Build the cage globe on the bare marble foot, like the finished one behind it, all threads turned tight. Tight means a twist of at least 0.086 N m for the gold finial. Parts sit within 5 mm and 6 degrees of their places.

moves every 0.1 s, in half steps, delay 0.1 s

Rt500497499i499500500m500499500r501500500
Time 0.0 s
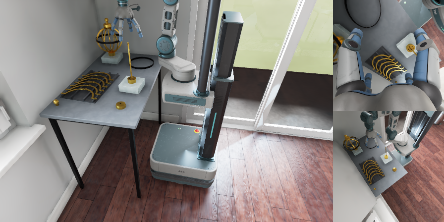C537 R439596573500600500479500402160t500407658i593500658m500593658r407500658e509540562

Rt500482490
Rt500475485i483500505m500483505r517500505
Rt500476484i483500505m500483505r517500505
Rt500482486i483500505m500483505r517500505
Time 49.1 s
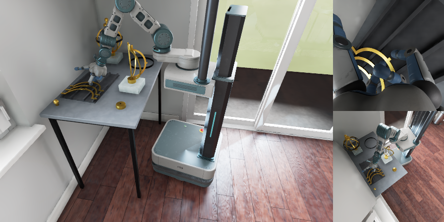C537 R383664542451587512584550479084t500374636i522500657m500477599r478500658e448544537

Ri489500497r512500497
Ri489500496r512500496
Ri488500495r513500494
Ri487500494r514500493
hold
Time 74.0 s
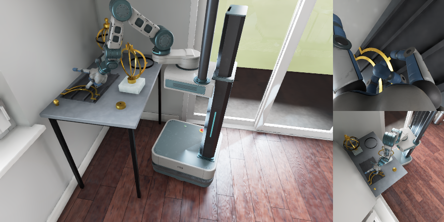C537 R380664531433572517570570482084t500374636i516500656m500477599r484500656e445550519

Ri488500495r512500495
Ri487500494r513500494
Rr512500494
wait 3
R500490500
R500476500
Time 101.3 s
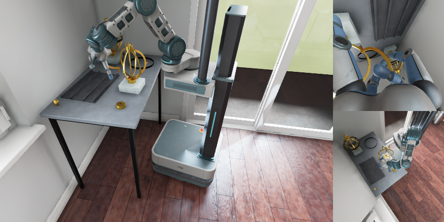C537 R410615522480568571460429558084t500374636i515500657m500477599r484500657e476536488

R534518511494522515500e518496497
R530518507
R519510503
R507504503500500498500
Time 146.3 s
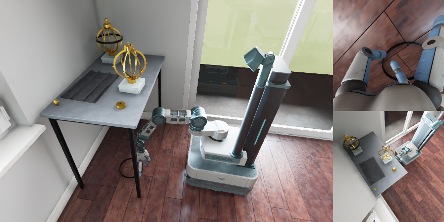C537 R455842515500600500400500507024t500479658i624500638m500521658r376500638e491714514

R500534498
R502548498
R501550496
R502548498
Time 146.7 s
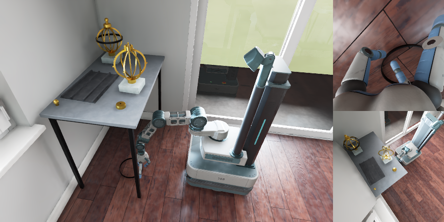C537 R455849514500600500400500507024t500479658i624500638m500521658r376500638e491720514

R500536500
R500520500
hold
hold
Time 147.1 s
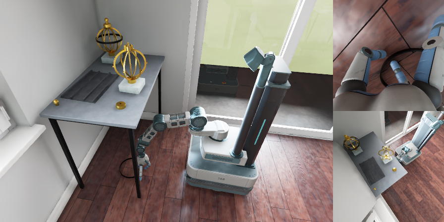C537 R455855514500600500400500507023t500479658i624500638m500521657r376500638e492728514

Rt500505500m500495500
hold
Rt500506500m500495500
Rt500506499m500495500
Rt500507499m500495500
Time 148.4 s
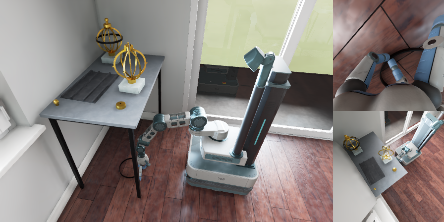C537 R455855514499600500400499507000t500492657i623500639m500509658r377500638e492728514

Rt500524482i493500505m500463469r507500505
Ri493500505r507500505
Ri493500505r507500505
Ri493500505r506500504
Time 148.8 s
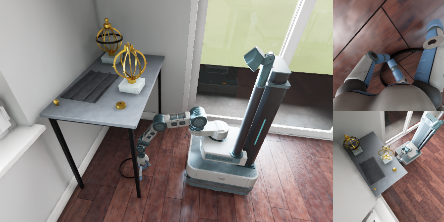C537 R455856514500600500400500507000t500493656i615500645m500508657r384500644e492728514

Ri493500505r506500504
R500494500i493500505r506500504
R500482500i493500504
R498464500i492500504r505500503
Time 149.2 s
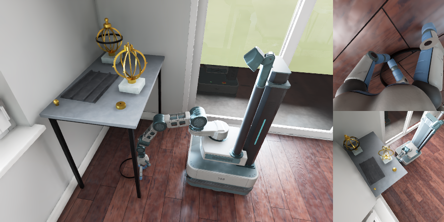C537 R456855514500600500400500507000t500493656i607500651m500508657r391500649e492728514

R500448500t500523484i493500504r505500503
R500442500i494500503r505500503
R500446500
R500462500i497500501r504500502
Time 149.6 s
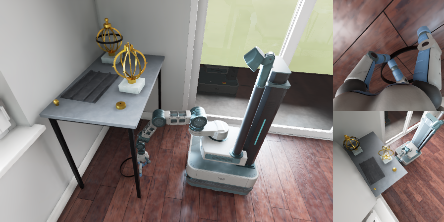C537 R456844514500600500400500507000t500494656i599500655m500509657r396500652e491717514

R498482500m500462468r504500502
hold
hold
Rr503500502
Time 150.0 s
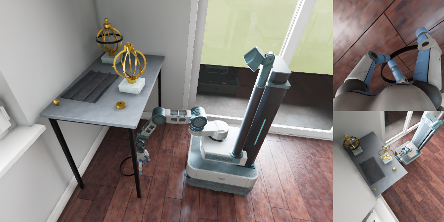C537 R455841514500600500400500507000t500494656i597500656m500509657r400500654e491713514

R502498500
R505488495504500501500
R508474489508498501500
R515458477512498502500
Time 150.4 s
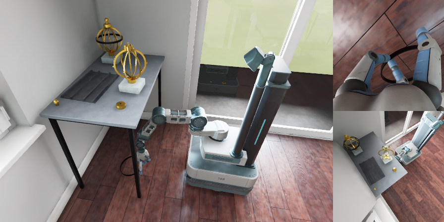C537 R456838513500600503400500507000t500494656i597500656m500509657r402500655e491710511

R525446470517502505500
R536430458520504509500
R545416452520504511500
R547408452518508513500
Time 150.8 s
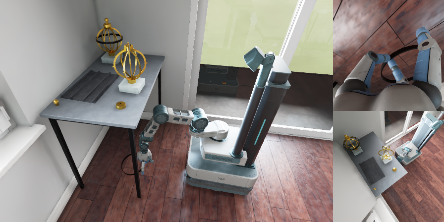C537 R463824505494599516401492508000t500494656i597500656m500509657r402500656e496694497

R547406454514510514500
R548404458510512515500
R548402460505512515500
R549400462500514514500
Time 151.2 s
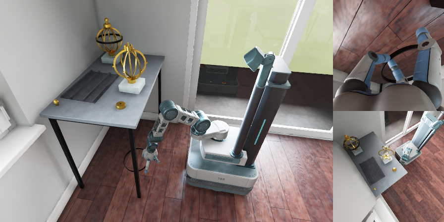C537 R474803496484596523403480515000t500494656i597500656m500509657r402500656e510674485

R547400462498514512500
R545402464496514511500t500521485m500462467
R543406465493516509500
R543406467491516508500
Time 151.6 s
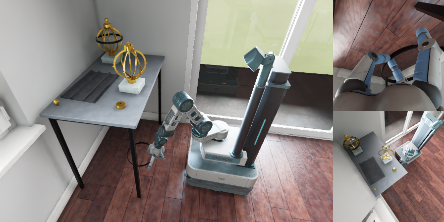C537 R482785490478595522407473525000t500494655i597500656m500509657r402500656e525661484

R543406467491514506500
R543406467490512502500
R545404464490512500500
R547402462490512500500
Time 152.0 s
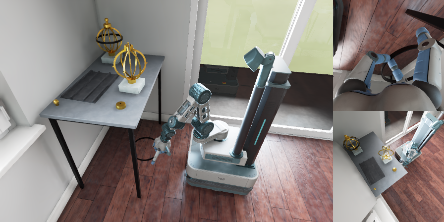C537 R492765483477596517411472536000t500494655i597500656m500509657r402500656e549651489

R548404458489510498500
R550406456491508497500
R553406453
R556410446498502498500
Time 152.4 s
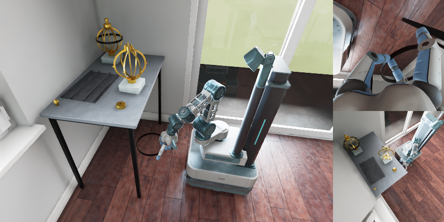C537 R503745474478597512414475544000t500494655i597500656m500509657r402500656e571649497

R557414440
R559422436t500521486m500461466
R562432429
R558450430
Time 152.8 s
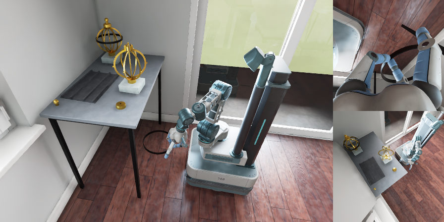C537 R515728462478597511414476544000t500494655i597500656m500509657r402500656e581651499

R550466435
R536484450
R525496464
R513502482
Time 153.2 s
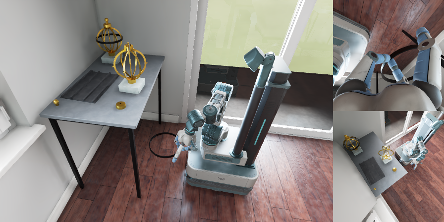C537 R525722450479597512414476544000t500494655i597500656m500509657r402500656e583651495

hold
hold
hold
hold
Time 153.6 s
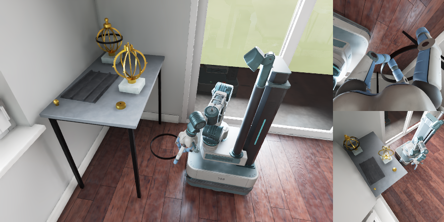C537 R526722449479597512414476544000t500494655i597500656m500509657r402500656e583650494

R500498500
R500496500
R500490500e505490495
R500484500e505482495
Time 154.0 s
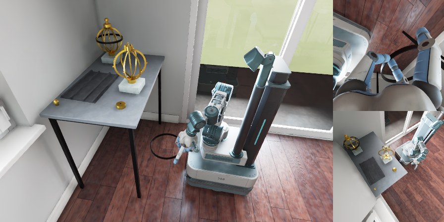C537 R526722449479597512413476544000t500494655i597500656m500509657r402500656e583650494

R500476500t500520487m500460465e502474498
R500470500e500470498
R500464500e500464500
R500460500e500460500
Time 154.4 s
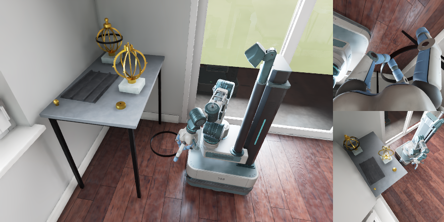C537 R526716449479597512413476544000t500493656i597500656m500509657r402500656e583646493

R500452500e500458498
R500446500e499458496
R500450500e500458498
R500458500e500458498
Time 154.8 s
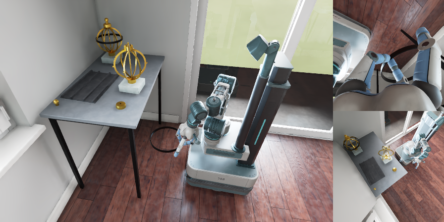C537 R526706449479597512413476544000t500493656i597500656m500509657r402500656e583637493

R500458500e500458498
R500458500e500458498
R500458500e500458500
R500460502e500458500
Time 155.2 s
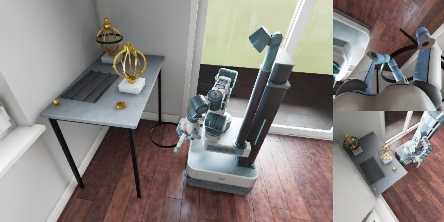C537 R526697449479597512413476544000t500493656i597500656m500509657r402500656e583628493

R500458502e500458500
R500460500e500458500
R500458500e500458498
R500458500e500458498
